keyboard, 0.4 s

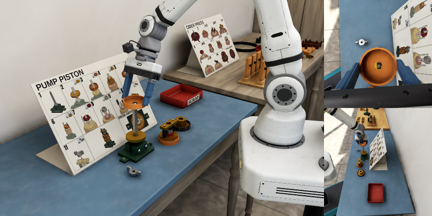R -83 447 1003, -25 90 -35, -81 0 58, 74. Base. Camera 647, 0 43 90, 100 0 0

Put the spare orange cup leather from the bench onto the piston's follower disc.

> f63 x11
